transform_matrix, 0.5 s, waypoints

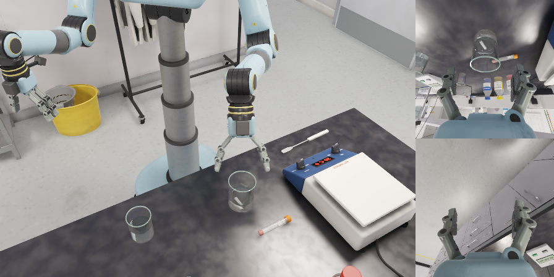R 515 -242 159, 0 0 -100, 0 100 0, 104. L 531 395 118, 48 16 -86, -31 95 1, 104. Camera 1155 505 805, -71 -23 -67, -29 96 -2
right matrix: -1.000 0.000 -0.001 0.515 0.000 1.000 0.000 -0.242 0.001 0.000 -1.000 0.159; gripper: 0.104
left matrix: -0.818 -0.310 0.484 0.531 -0.264 0.951 0.163 0.395 -0.511 0.005 -0.860 0.118; gripper: 0.104

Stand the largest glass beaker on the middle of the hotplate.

right matrix: -1.000 0.000 0.000 0.515 0.000 1.000 -0.001 -0.241 0.000 -0.001 -1.000 0.160
left matrix: -0.823 -0.301 0.482 0.552 -0.253 0.953 0.164 0.403 -0.509 0.013 -0.861 0.044
